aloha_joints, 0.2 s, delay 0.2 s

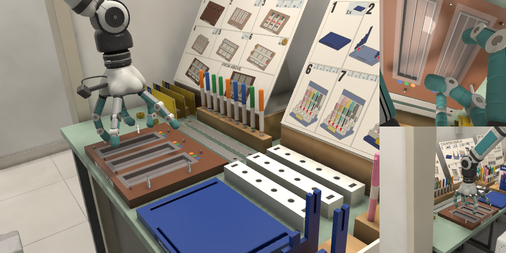R joints 7 12 126 -6 41 -56, 468 -66 66, 0 -7 -100, 59 80 -6, 110, tips 0 -119 127, 52 -21 148, -8 -12 119, -35 44 147, -111 -36 129. Torso joints 571. Base. Camera 205 -821 392, 45 81 -39, 85 -52 -9
[0.121, 0.215, 2.205, -0.105, 0.715, -0.980, 0.69, 0.000, -0.119, 0.127, 0.052, -0.021, 0.148, -0.008, -0.012, 0.119, -0.035, 0.044, 0.147, -0.111, -0.036, 0.129, 0.571, 0.000, 0.000, 0.000]

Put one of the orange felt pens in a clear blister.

[0.119, 0.194, 2.197, -0.102, 0.747, -0.982, 0.68, 0.000, -0.119, 0.127, 0.052, -0.021, 0.148, -0.006, -0.009, 0.128, -0.035, 0.042, 0.147, -0.112, -0.036, 0.129, 0.571, 0.000, 0.000, 0.001]
